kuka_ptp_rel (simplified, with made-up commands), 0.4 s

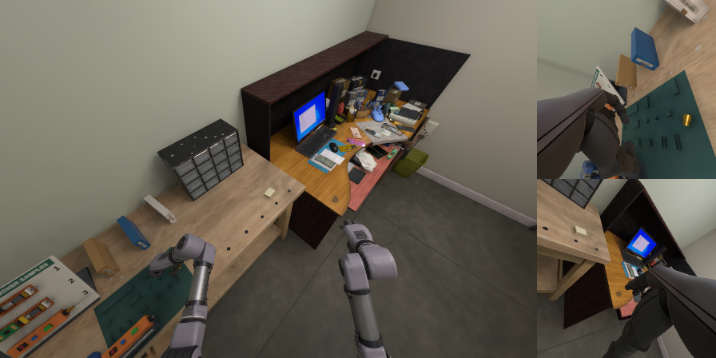R joints -6 6 121 -7 -73 0, 444 -337 1107, 8 -22 -97, 100 -2 9, 96, tips 15 -12 123, 26 105 124, 5 106 125, -16 106 122, -40 102 103. L joints 14 -2 67 -52 -95 66, 416 393 1001, -45 25 -86, -30 -95 -12, 16, tips 16 -25 108, 23 -68 110, 5 -44 74, -11 -40 66, -27 -38 59. Torso joints 698. Base. Camera 234 -7 1804, 61 -6 -79, -9 -100 0

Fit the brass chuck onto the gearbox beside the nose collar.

R: PTP_REL {A1 0.01, A2 0.08, A3 0.00, A4 0.04, A5 -0.01, A6 0.03}
L: GRIP(15.9)
SET_base({forward -29.2, left 30.5, turn_left -6.49})
